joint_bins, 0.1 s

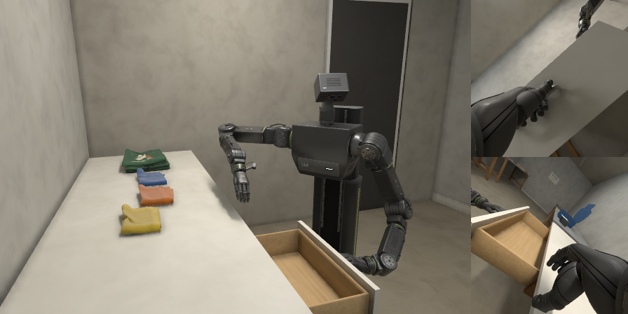R joints 96 83 -111 136 71 -31 12, 406 -194 868, 14 15 -98, 66 72 21, 53, tips 13 7 105, 18 72 105, 3 73 105, -10 73 102, -24 75 92. L joints -24 19 4 92 141 -49 -126, 393 203 673, 68 -54 -49, -39 30 -87, 0, tips 53 -81 66, 19 -58 82, 4 -59 87, -10 -57 83, -27 -56 74. Torso joints 622. Base. Camera 1438 598 1372, -75 -61 -24, -63 78 -2

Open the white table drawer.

128 128 128 128 128 128 128 169 128 128 128 128 128 128 128 128 128 128 128 128 128 128 128 126 128 129 129 128 127 128 0 128 128 128 128 128 128 128 128 128 128 128 128 128 128 128 128 128 128 128
